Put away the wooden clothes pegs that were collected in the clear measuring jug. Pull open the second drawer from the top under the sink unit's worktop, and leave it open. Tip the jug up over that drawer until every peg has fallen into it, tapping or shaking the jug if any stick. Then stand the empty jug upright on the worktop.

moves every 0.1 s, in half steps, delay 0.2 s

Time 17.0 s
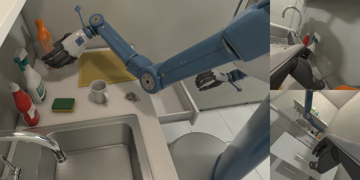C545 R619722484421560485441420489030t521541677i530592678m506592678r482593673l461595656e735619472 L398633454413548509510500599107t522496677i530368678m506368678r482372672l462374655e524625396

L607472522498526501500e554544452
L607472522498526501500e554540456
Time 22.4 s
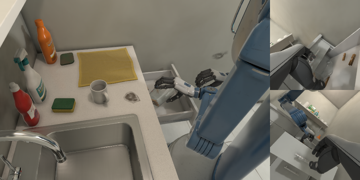C545 R619722484421560485441420489030t521541677i530592678m506592678r482593673l461595656e735619473 L549709457425566509554568451107t522496677i529368678m505369678r482373672l461373655e565649340

L521496479472500525500
L519494482472502525500e507502515
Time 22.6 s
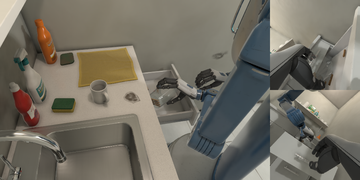C545 R619722484421560485441420489030t521541677i530592678m506592678r482593673l461595656e735619473 L551709454419559503547568444107t523496677i529368678m505369678r482373672l461373655e567650340

L519490486472502525500t498478500m501508500
L517488488474502525500
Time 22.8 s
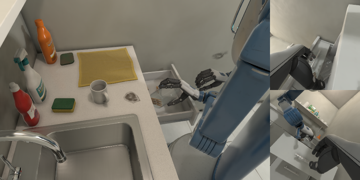C545 R619722484421560485441420489030t521541677i530592678m506592678r482593673l461595656e735619473 L553708452414551497541566437107t523496677i529368678m505369678r482373672l461373655e569650342

L517488493475502522500
L515488493477500520500e520504502
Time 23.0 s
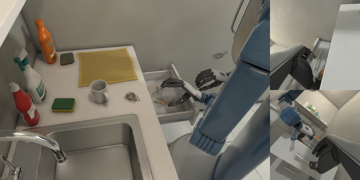C545 R619722484421560485441420489030t521541677i530592678m506592678r482593673l461595656e735619473 L554707450409542494534563430107t522496677i529368678m506369678r482373672l461373655e569650343

L511488497482500516500e526504496
L510490497488500510500e523502493
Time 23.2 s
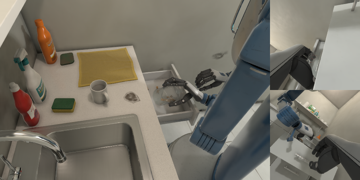C545 R619722484421560485441420489030t521541677i530592678m506592678r482593673l461595656e735619473 L556705450406533491528559424107t522496677i529368678m506369678r482373672l461373655e570650344

L505494496495500506500e511500497
Le504500499
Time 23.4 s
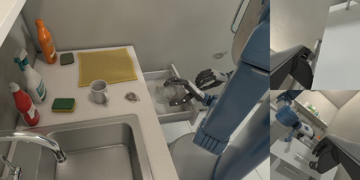C545 R619722484421560485441420489030t521541677i530592678m506592678r482593673l461595656e735619473 L557704449405528489525556421107t522496677i529368678m506369678r482373672l461373655e573651344

hold
hold
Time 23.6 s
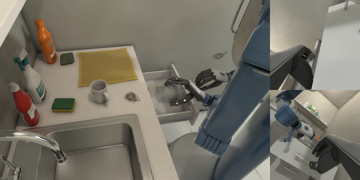C545 R619722484421560485441420489030t521541677i530592678m506592678r482593673l461595656e735619473 L557703449404526489525555420107t522496677i529368678m506369678r482373672l461373655e574651344

hold
hold
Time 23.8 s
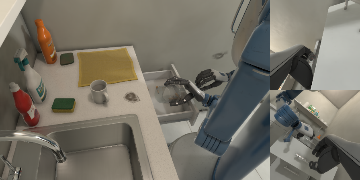C545 R619722484421560485441420489030t521541677i530592678m506592678r482593673l461595656e735619473 L557703449404526489525555420107t522496677i529368678m506369678r482373672l461373655e574651344

L498500501505500496500
L496500501512500490500
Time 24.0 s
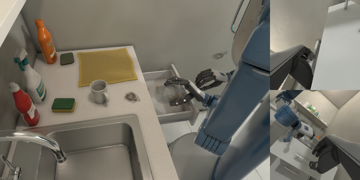C545 R619722484421560485441420489030t521541677i530592678m506592678r482593673l461595656e735619473 L557703449404526489525555420107t522496677i529368678m506369678r482373672l461373655e574651344

L493500504518498484500
L492502507523496478500
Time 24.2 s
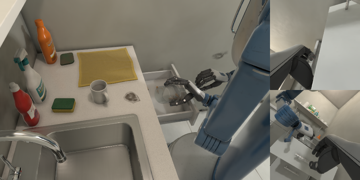C545 R619722484421560485441420489030t521541677i530592678m506592678r482593673l461595656e735619473 L557704450405528489526557422107t522496677i529368678m506369678r482373672l461373655e574651344

L491502511528496475500
L490500514530496474500t497478500r501503500
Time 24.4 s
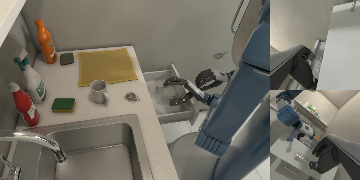C545 R619722484421560485441420489030t521541677i530592678m506592678r482593673l461595656e735619473 L556704450407535491530560426107t522496677i529368678m506369678r482373672l461373655e574651343

L488496516530496474500
L487496521530494474500
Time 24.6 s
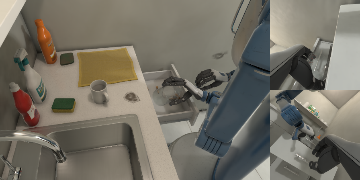C545 R619722484421560485441420489030t521541677i530592678m506592678r482593673l461595656e735619473 L555705452411545493538564433107t522496677i529368678m506369678r482373672l461373655e574651342

L487494525530494476500
L484490530530496476500
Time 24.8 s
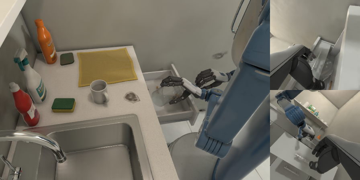C545 R619722484421560485441420489030t521541677i530592678m506592678r482593673l461595656e735619473 L554706454416554497545567441107t521497677i529368678m506369678r483373672l461373655e574651341

L482486537528496477500e488498510
L480482544528496477500e488500516
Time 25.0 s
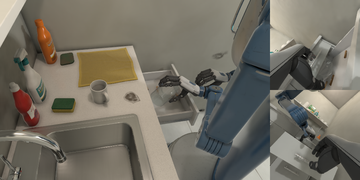C545 R619722484421560485441420489030t521541677i530592678m506592678r482593673l461595656e735619473 L553706457421562502553568449107t521497677i529368678m506369678r483373672l461373655e574651342

L477476555530494476500t500477500m500508499e491500524
L476470566530494476500
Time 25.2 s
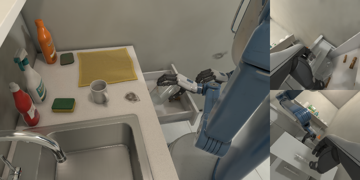C545 R619722484421560485441420489030t521541677i530592678m506592678r482593673l461595656e735619473 L551705462427568508559568457107t521497677i529368678m506369678r483373672l461373655e573651342

L473460582529496479500
L473454590529496479500
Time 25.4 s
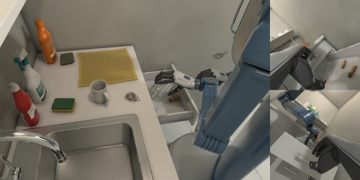C545 R619722484421560485441420489030t521541677i530592678m506592678r482593673l461595656e735619473 L549703468434573514567567466107t521497677i529368678m506369678r483373672l461373655e572651344

L471438590529494479500
L470428580530494481500e493498552
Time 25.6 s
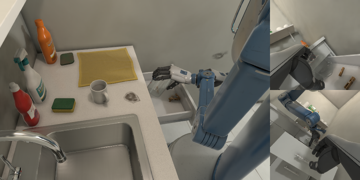C545 R619722484421560485441420489030t521541677i530592678m506592678r482593673l461595656e735619473 L546699478439577521572564474107t521497677i529368678m506369678r483373672l461373655e572651349

L472414567532492482500e490498543
L472404552532492482500e493498533
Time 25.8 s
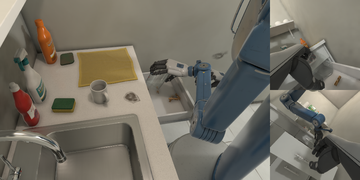C545 R619722484421560485441420489030t521541677i530592678m506592678r482593673l461595656e735619473 L544693488445579527578560483107t521497677i529368678m506369678r483373672l461373655e572651355

L476394537532492482500e501498523
L478390523532490482500e503498516
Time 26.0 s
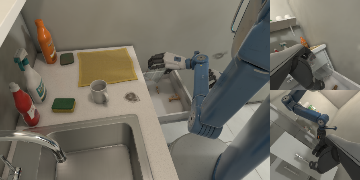C545 R619722484421560485441420489030t521541677i530592678m506592678r482593673l461595656e735619472 L541684495450579535583556492107t521497677i529368678m506369678r483373672l461373655e571651359

L482386510533490484500e506500513
L484386501531490486500e507500510
